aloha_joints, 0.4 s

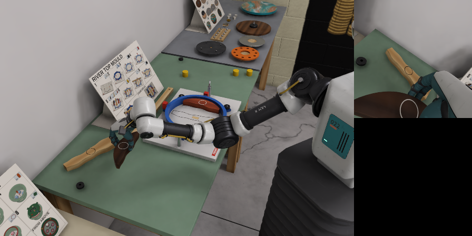R joints 39 26 77 -5 -90 44, 559 -502 141, 0 0 -100, 55 -84 0, 47, tips 15 15 124, 24 76 125, 6 78 125, -9 41 59, -21 41 53. Torso joints 371. Base. Camera 779 395 970, -35 -70 -61, -89 45 -1
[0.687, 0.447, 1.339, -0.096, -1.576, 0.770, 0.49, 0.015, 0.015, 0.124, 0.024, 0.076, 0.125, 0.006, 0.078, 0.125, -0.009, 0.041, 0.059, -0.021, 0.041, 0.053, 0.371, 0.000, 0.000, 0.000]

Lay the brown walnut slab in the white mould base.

[0.412, 0.829, 1.655, 0.559, -1.441, 0.461, 0.34, 0.016, 0.041, 0.118, 0.022, 0.062, 0.123, 0.006, 0.064, 0.121, -0.010, 0.041, 0.057, -0.021, 0.041, 0.051, 0.371, 0.000, 0.000, 0.000]
